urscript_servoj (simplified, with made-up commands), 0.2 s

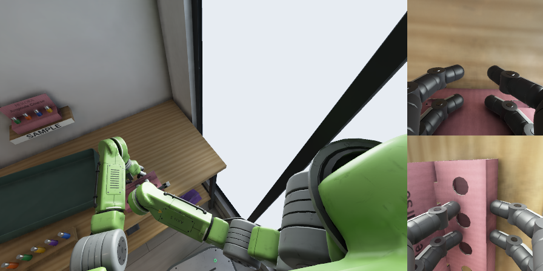R joints -44 -14 37 76 138 91 8, 454 76 41, 45 8 -89, -88 -15 -45, 30, tips 19 -23 146, 18 23 147, -18 24 146, -18 -23 147. L joints -10 0 50 45 141 118 -109, 526 113 47, -3 -1 -100, 19 -98 0, 24, tips 18 20 146, 18 -20 146, -18 -21 147, -18 19 146. Torso joints 773. Base. Camera 101 -29 812, 56 -25 -79, -40 -92 0
right: servoj([-0.7735, -0.2481, 0.6417, 1.3304, 2.4018, 1.5929, 0.1409])
right: rq_move(194)
right: set_thumb([0.019, -0.023, 0.146])
right: set_index([0.018, 0.023, 0.147])
right: set_middle([-0.018, 0.024, 0.146])
right: set_ring([-0.018, -0.023, 0.147])
left: servoj([-0.1821, -0.0051, 0.8801, 0.7777, 2.4545, 2.0655, -1.8989])
left: rq_move(207)
left: set_thumb([0.018, 0.020, 0.146])
left: set_index([0.018, -0.020, 0.146])
left: set_middle([-0.018, -0.021, 0.147])
left: set_ring([-0.018, 0.019, 0.146])
set_torso([0.773])
set_base([0.000, 0.000, 0.0000])

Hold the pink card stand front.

right: servoj([-0.7710, -0.2426, 0.6395, 1.3249, 2.4018, 1.5901, 0.1407])
right: set_thumb([0.019, -0.023, 0.147])
right: set_middle([-0.018, 0.023, 0.147])
right: set_ring([-0.018, -0.023, 0.146])
left: servoj([-0.1826, -0.0129, 0.8825, 0.7837, 2.4545, 2.0639, -1.8969])
left: rq_move(208)
left: set_middle([-0.018, -0.020, 0.147])
left: set_ring([-0.018, 0.020, 0.146])
set_base([0.000, 0.000, -0.0002])
